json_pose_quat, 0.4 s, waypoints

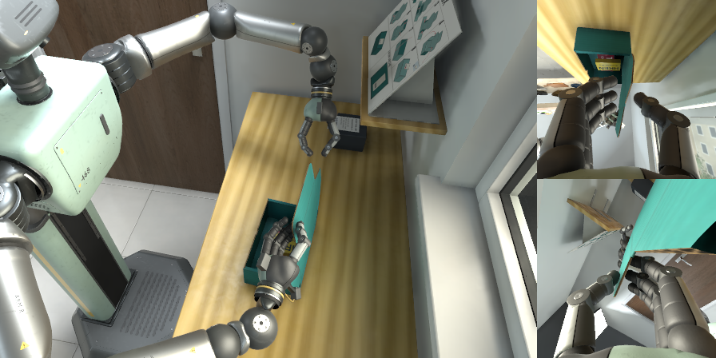R 619 -50 1071, 12 99 4, -78 12 -61, 5, tips 0 -18 146, 23 11 147, 0 5 147, -23 8 146. L 643 248 1036, 10 -69 -72, 99 3 10, 23, tips 0 20 143, 23 -22 146, 0 -21 146, -23 -21 146. Base. Camera 655 -537 1810, -12 64 -76, 98 21 1
{"right": {"position": [0.619, -0.050, 1.071], "rotation": [0.664, -0.604, 0.343, 0.277], "gripper": 0.005, "thumb": [0.000, -0.018, 0.146], "index": [0.023, 0.011, 0.147], "middle": [0.000, 0.005, 0.147], "ring": [-0.023, 0.008, 0.146]}, "left": {"position": [0.643, 0.248, 1.036], "rotation": [0.302, 0.659, 0.651, -0.226], "gripper": 0.023, "thumb": [0.000, 0.020, 0.143], "index": [0.023, -0.022, 0.146], "middle": [0.000, -0.021, 0.146], "ring": [-0.023, -0.021, 0.146]}, "base": [0.000, 0.000, 0.000]}

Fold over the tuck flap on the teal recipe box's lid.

{"right": {"position": [0.595, -0.048, 1.049], "rotation": [0.688, -0.697, 0.162, 0.118], "gripper": 0.000, "thumb": [0.000, 0.003, 0.135], "index": [0.023, -0.001, 0.142], "middle": [0.000, -0.005, 0.142], "ring": [-0.023, -0.001, 0.142]}, "left": {"position": [0.643, 0.248, 1.035], "gripper": 0.031, "thumb": [0.000, 0.025, 0.145], "middle": [0.000, -0.023, 0.147], "ring": [-0.023, -0.023, 0.146]}}
